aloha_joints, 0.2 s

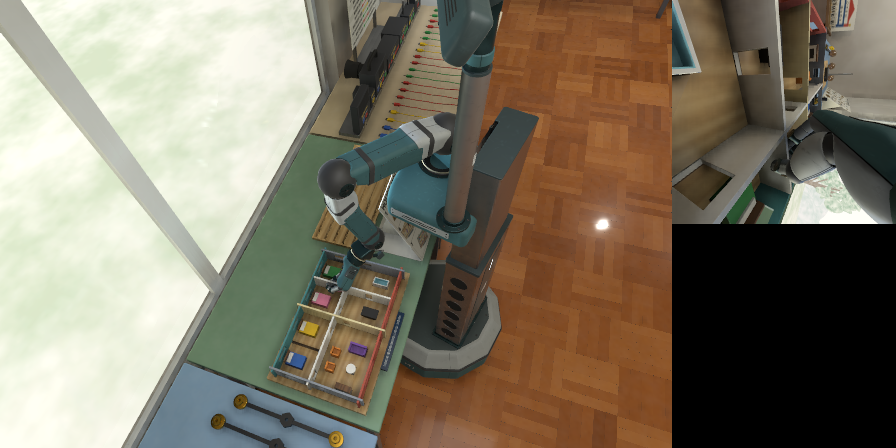R joints -65 75 124 -70 -62, 254 370 844, 66 17 -73, -35 93 -9, 0, tips 15 40 124, 21 56 126, 4 54 125. Torso joints 828. Base. Camera -291 840 2203, 41 -41 -82, -82 -56 -12
[-1.143, 1.306, 2.172, -1.215, -1.076, 0.00, 0.015, 0.040, 0.124, 0.021, 0.056, 0.126, 0.004, 0.054, 0.125, 0.828, 0.000, 0.000, 0.000]

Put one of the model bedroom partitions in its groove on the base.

[-1.141, 1.312, 2.166, -1.214, -1.077, 0.00, 0.018, 0.061, 0.115, 0.020, 0.041, 0.121, 0.004, 0.047, 0.122, 0.828, 0.000, 0.000, 0.000]
